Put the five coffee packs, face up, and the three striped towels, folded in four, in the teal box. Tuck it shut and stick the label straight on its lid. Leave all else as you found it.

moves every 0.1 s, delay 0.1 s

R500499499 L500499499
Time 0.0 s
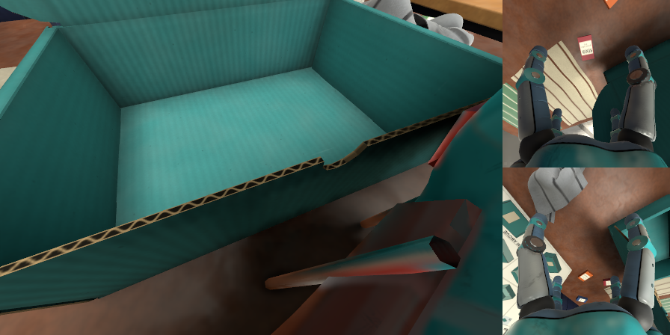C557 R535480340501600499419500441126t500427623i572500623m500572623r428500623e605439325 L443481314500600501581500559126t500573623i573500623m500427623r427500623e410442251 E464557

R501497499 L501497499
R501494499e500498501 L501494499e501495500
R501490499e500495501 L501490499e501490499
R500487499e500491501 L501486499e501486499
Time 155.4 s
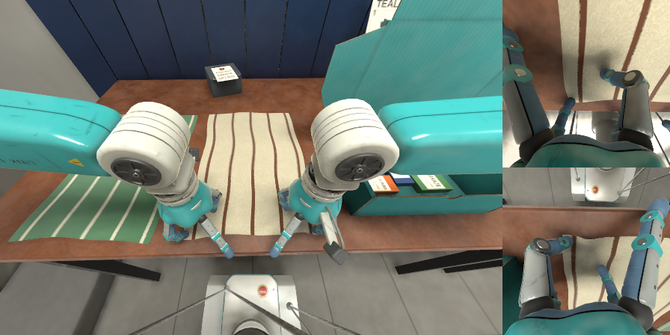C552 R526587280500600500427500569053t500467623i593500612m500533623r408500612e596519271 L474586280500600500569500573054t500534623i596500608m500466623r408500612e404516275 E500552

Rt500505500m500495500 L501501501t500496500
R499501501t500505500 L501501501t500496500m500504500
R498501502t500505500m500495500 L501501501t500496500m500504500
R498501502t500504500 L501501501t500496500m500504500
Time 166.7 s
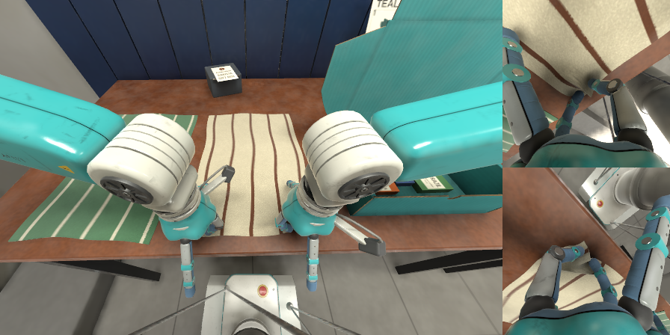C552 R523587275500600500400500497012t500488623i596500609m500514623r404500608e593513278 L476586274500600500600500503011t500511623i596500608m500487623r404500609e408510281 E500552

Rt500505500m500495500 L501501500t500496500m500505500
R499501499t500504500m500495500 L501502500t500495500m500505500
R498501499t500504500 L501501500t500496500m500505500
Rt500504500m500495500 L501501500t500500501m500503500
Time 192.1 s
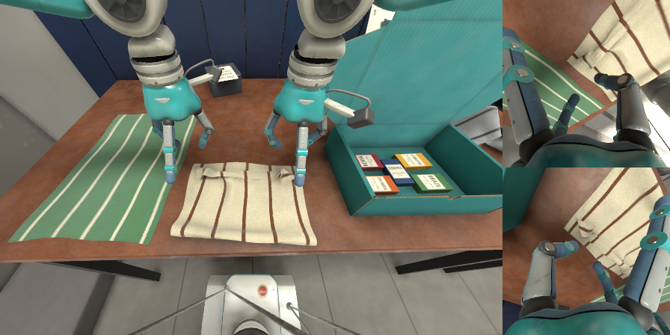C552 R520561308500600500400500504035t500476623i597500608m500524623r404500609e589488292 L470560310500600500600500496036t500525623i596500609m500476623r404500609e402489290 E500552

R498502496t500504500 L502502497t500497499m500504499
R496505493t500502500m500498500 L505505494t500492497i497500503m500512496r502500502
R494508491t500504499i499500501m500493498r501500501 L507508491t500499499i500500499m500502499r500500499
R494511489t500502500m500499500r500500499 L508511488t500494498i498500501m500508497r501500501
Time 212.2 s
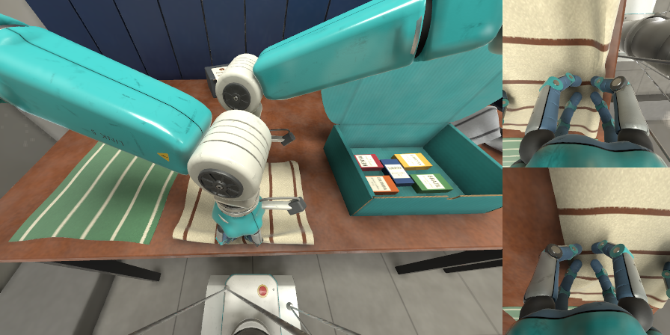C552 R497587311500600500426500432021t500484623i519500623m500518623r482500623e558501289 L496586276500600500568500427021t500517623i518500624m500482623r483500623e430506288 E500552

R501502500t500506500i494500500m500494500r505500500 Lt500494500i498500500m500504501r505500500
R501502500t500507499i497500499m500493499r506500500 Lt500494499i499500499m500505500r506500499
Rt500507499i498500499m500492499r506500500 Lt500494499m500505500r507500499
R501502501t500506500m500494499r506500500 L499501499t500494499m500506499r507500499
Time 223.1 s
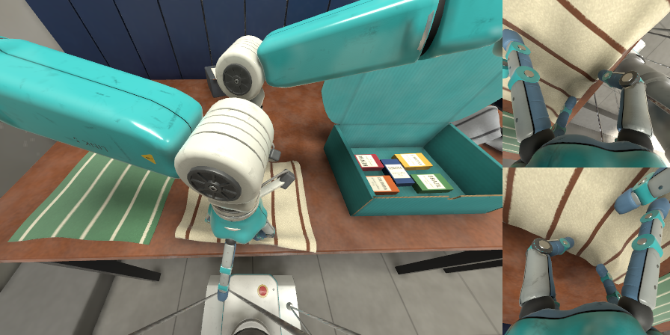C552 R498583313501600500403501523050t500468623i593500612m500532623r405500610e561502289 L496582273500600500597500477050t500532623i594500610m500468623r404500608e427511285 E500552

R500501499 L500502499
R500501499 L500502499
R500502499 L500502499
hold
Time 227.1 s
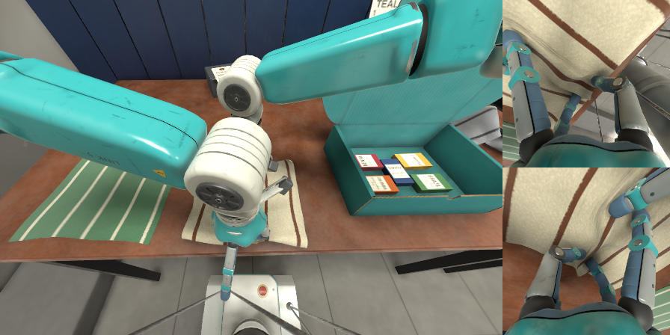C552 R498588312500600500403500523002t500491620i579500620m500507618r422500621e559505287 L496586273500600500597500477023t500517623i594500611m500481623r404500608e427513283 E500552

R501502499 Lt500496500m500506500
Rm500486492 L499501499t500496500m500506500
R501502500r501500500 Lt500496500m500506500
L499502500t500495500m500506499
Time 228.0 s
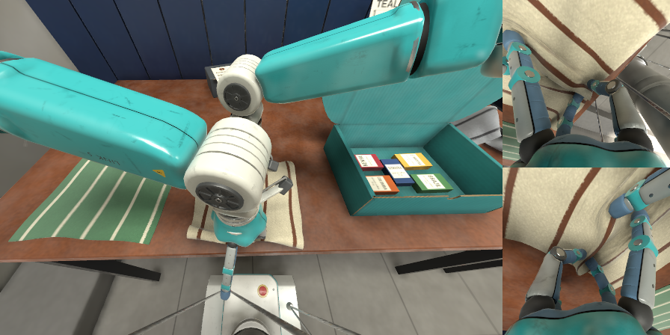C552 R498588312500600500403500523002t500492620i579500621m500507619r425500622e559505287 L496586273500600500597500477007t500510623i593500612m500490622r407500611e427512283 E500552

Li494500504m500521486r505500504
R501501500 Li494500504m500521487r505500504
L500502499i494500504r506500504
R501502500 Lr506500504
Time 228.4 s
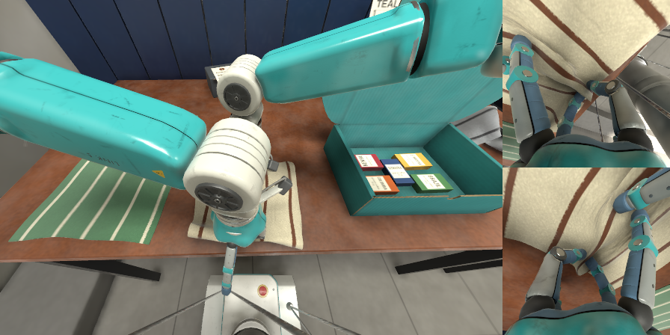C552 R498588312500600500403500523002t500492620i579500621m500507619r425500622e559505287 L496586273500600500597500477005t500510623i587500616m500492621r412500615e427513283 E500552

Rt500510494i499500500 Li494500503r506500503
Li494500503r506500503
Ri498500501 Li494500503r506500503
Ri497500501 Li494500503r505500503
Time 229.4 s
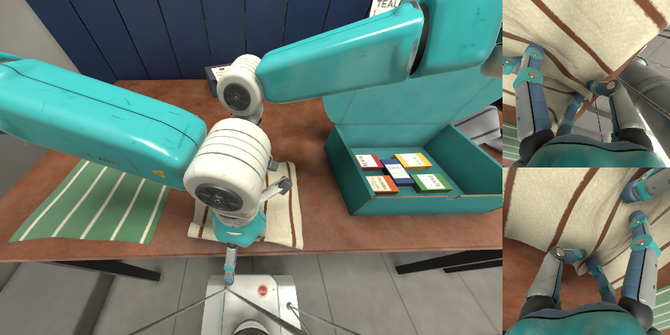C552 R498588312500600500403500523002t500492620i577500621m500507619r425500622e559505287 L496586273500600500597500477005t500510622i577500621m500492621r425500622e427513283 E500552

hold
hold
L500502499
hold
hold
hold
L499501499
hold
R501501499
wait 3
R501498500 L500499499
R501495500 L500495499
R501490500m500486491 L500491500
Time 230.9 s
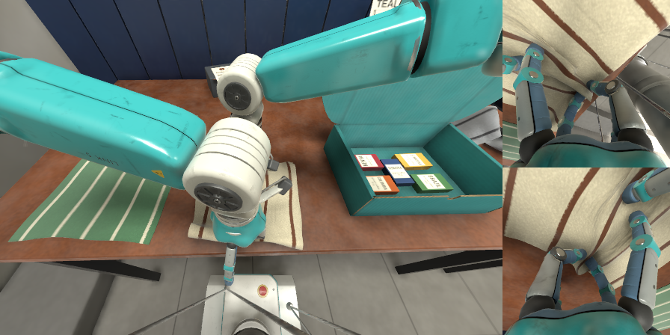C552 R498587312501600500403501523001t500492620i576500621m500506619r425500622e560504287 L496585273500600500597500477003t500510623i576500622m500494620r425500622e427512283 E500552

R500486499 L500488500m500518489
R500483499500500501500 L500485499m500515490
R500481500 L500483500
R500481501 L500481501
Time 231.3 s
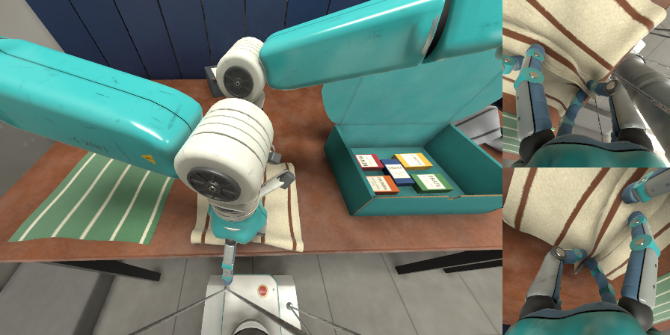C552 R498580312500600500403500523001t500492620i576500621m500506619r425500622e563501289 L496580273500600500597500477000t500510622i576500622m500496619r425500622e426510285 E500552

R500481501 L500481501
R500481502 L500482502
R500481502 L501481503
R499481502 L500481503
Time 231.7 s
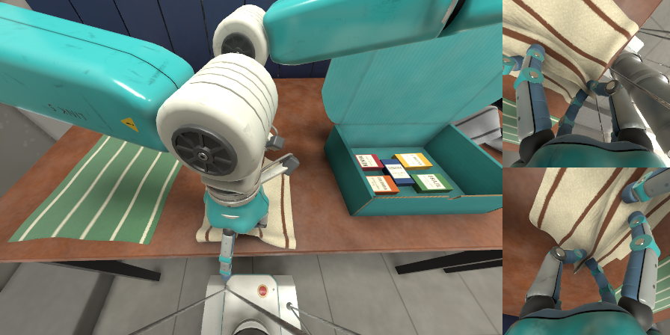C552 R498573313500600500403500523001t500492620i576500621m500506619r425500622e564497291 L496572274500600500597500477000t500510623i575500622m500496619r425500622e426506288 E500552

R500481503 L500481502
R500481502 L500481502
R500482501 L500481502
R499481501 L500482502
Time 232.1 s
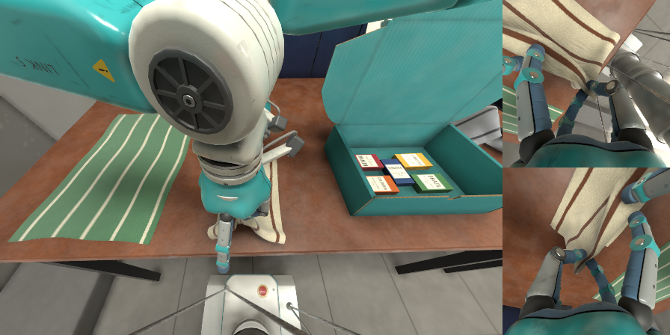C552 R498565314500600500403500523001t500492620i576500621m500506619r425500622e565494293 L496564275500600500597500477000t500510623i575500622m500496619r425500622e425501290 E500552

R500481502 L500482501
R500481502 L500481501
R500481501 L500481502
R500481501 L500481501
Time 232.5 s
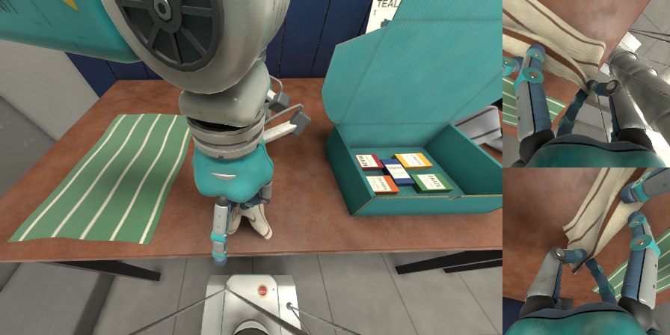C552 R498557316500600500403500523001t500492620i576500621m500506619r425500622e566490294 L496556276500600500597500477000t500510623i575500622m500496619r425500622e425497292 E500552

R500481501e501488504 L500481501
R500481501e500487504 L500481501
R500481501 L500481501
R500483500 L500483501500501500500
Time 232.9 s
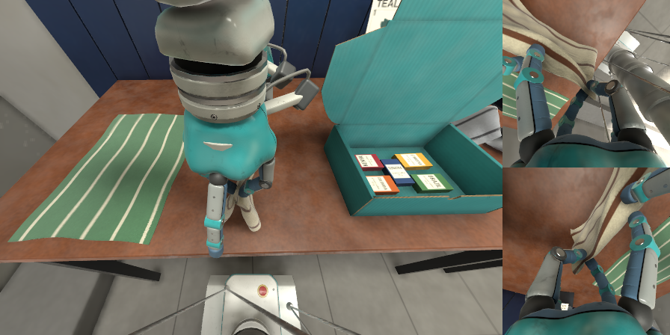C552 R498549316500600500403500523001t500492620i576500621m500506619r425500622e567484296 L496548277500600500597500477000t500510623i575500622m500496619r425500622e425493294 E500552

R500486500 L500486501
R500489500 L500489500
R500492500 L500492500
R500495500
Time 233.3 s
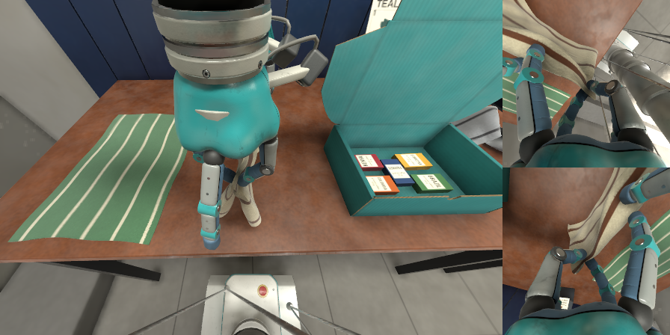C552 R498545317500600500403500523001t500492620i576500621m500506619r425500622e567482296 L496543277500600500597500477000t500510623i575500622m500496619r425500622e425490294 E500552

L500498499
hold
hold
hold
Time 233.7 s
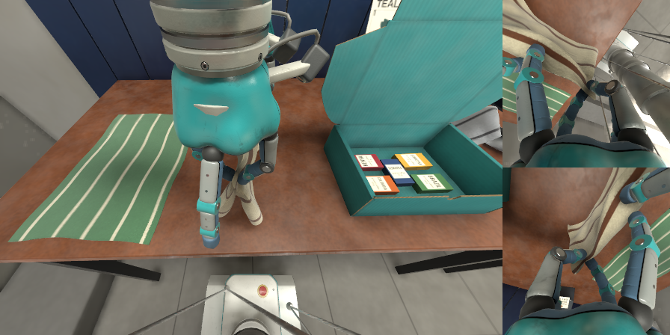C552 R498544317500600500403500523001t500492620i576500621m500506619r425500622e567482296 L496543277500600500597500477000t500510623i575500622m500496619r425500622e425490295 E500552

hold
hold
hold
hold
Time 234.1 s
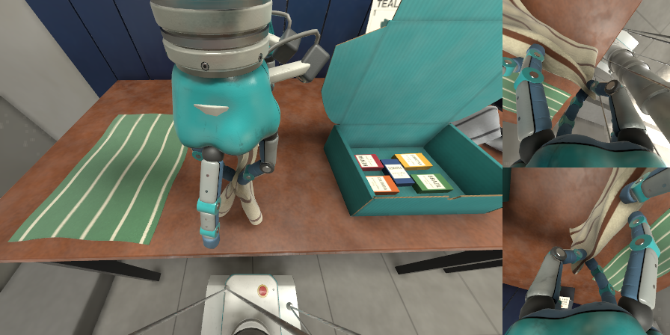C552 R498544317500600500403500523001t500492620i576500621m500506619r425500622e567482296 L496543277500600500597500477000t500510623i575500622m500496619r425500622e425490295 E500552

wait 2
Lr501500500
Lr506500502
Lr510500504
Lr510500503
Lr510500503
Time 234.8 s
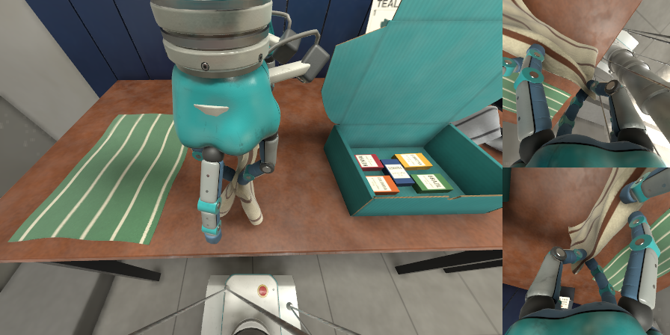C552 R498544317500600500403500523001t500492620i576500621m500506619r425500622e567482296 L496543277500600500597500477000t500510623i575500622m500496619r433500625e425490295 E500552

Lr510500502
Lr510500502
Lr510500502
Lr510500501
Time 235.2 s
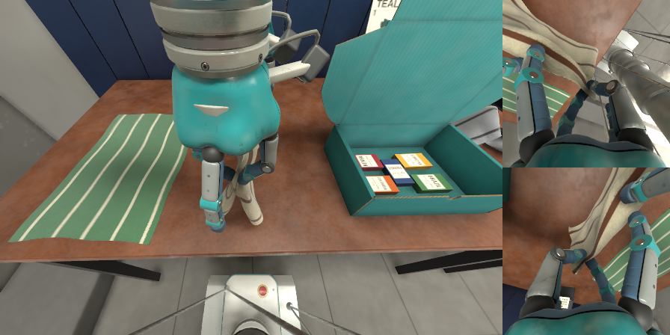C552 R498544317500600500403500523001t500492620i576500621m500506619r425500622e567482296 L496543277500600500597500477000t500510623i575500622m500496619r445500627e425490295 E500552

Lr508500501
Lr506500500
Lr505500500
Rr503500501
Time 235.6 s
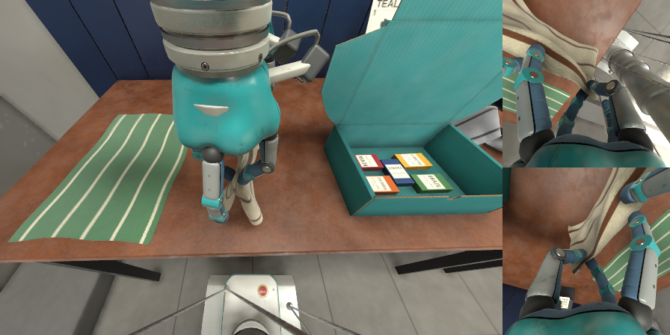C552 R498544317500600500403500523001t500492620i576500621m500506619r425500622e567482296 L496543277500600500597500477000t500510623i575500622m500496619r454500628e425490295 E500552

Rr507500503 Lr503500499
Rr510500503 Lr503500499
Rr510500503
Rr510500503 Lr503500499
Rr510500502 Lr503500499
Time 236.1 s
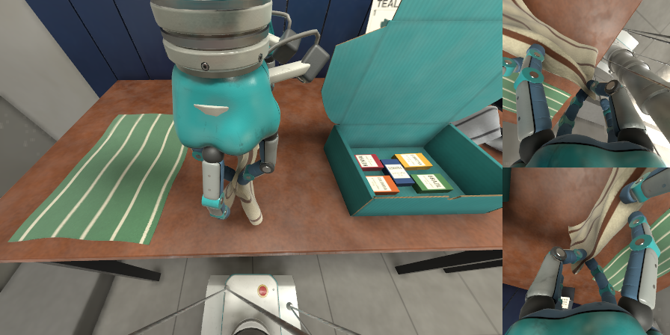C552 R498544317500600500403500523001t500492620i576500621m500506619r435500625e567482296 L496543277500600500597500477000t500510622i575500622m500496619r457500627e425490295 E500552

Rr510500502 Lr503500499
Rr510500502 Lr503500499
Rr510500501 Lr503500499
Rr508500501 Lr503500499
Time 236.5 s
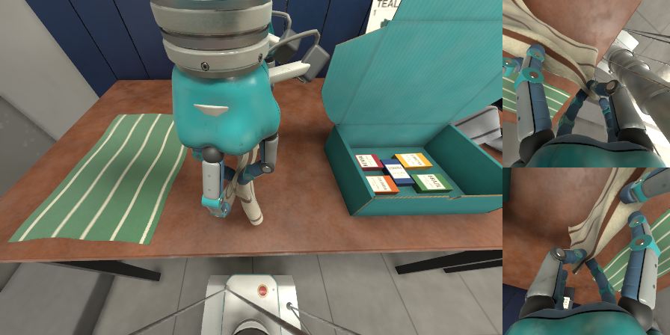C552 R498544317500600500403500523001t500492620i576500621m500506619r447500628e567482296 L496543277500600500597500477000t500510622i575500622m500496619r461500626e425490295 E500552

Rr506500500 Lr503500499
Rr504500500 Lr503500499
Lr503500499
R500498499r503500499 Lr503500499
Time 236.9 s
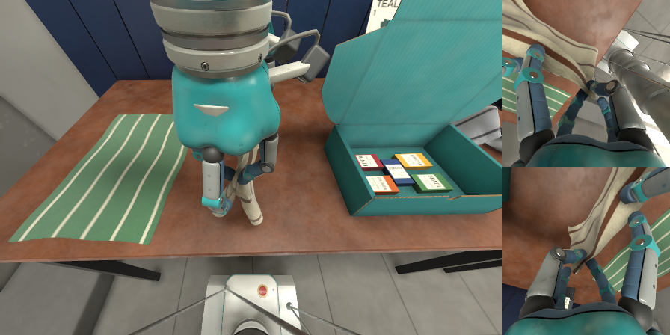C552 R498544317500600500403500523001t500492620i576500621m500506619r454500628e567482296 L496543277500600500597500477000t500510622i575500622m500496619r465500624e425490295 E500552

R501496499500502500500 L499496500500502500500r502500499
R503493499500504500500r503500499 L498493500500504500500
R505491499500506499500r503500499 L497491500500505500500
R507489498500508499500r503500499 L496489500500507500500
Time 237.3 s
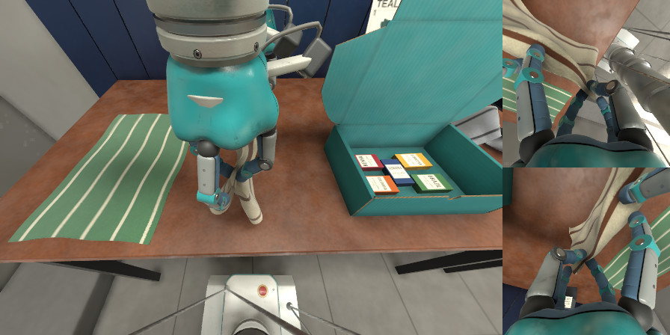C552 R499542317500600500404500529001t500492620i576500621m500506619r458500627e568481296 L495541278500600500596500472000t500510622i575500622m500496619r467500624e425489295 E500552

R508487498500509500500r503500499 L495487500500509500500
R509486498500510500500r503500499 L495487501500511500500
R509487498500511500500r503500499 L495487502500511500500
R508488498500511500500r503500499 L495488502500511500500
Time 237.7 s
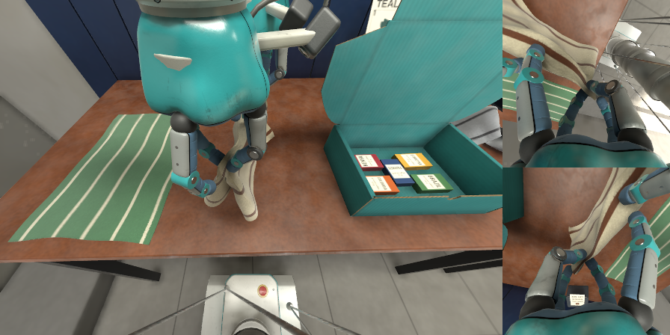C552 R503537317500600500410500543001t500492620i576500621m500506619r462500626e573479297 L493536279500600500590500457000t500510622i575500622m500496619r467500623e422485296 E500552

R509489497500511500500r503500499 L496489502500511500500
R509490497500511500500r503500499 L496490502500511500500
R510492497500511500500r503500499 L496492502500511500500
R509493497500511500500r503500499 L497493503500510500500
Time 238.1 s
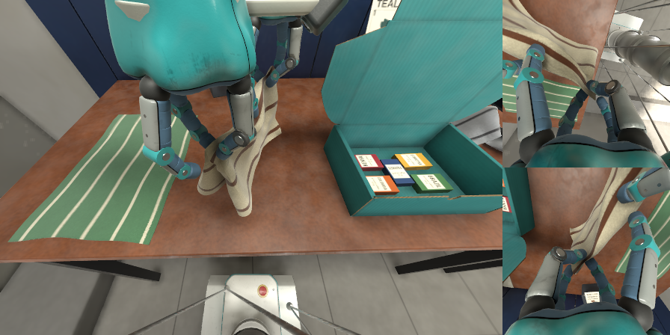C552 R507533316500600500418500558001t500492620i576500621m500506619r465500624e577478297 L491532280500600500582500443000t500510622i575500622m500496619r467500623e420481297 E500552

R509494497500511500500r502500499 L497493503500510500500
R509494496500510500500 L497494503500511500500
R509494496500510500500 L497494503500511500500
R509494496500511500500 L497494504500511500500
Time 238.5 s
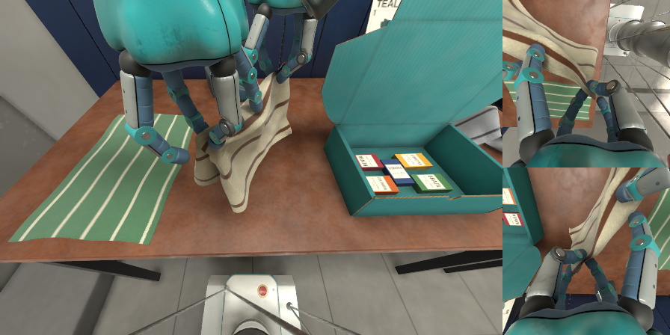C552 R511531315500600500429500570001t500492620i576500621m500506619r467500623e581477296 L490530282500600500571500430000t500510622i575500622m500496619r467500623e419479297 E500552

R509495496500511500500 L497495505500511500500
R509495496500511500500 L497495505500511500500
R509495495500511500500 L498495505500511500500
R509496494500511500500 L498496505500511500500
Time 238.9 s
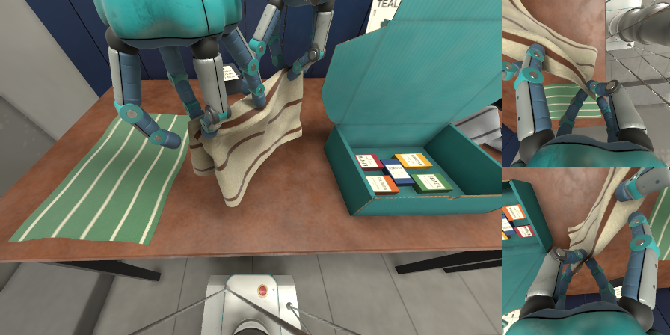C552 R515529313500600500442500581001t500492620i576500621m500506619r467500623e585477296 L488528284500600500558500419000t500510622i575500622m500496619r467500623e417476297 E500552

R509496494500511500500 L498497505500510500500
R508497494500510500500 L498497505500510500500
R507497495500509500500 L499497505500510500500
R506498495500508500500 L499498504500508500500
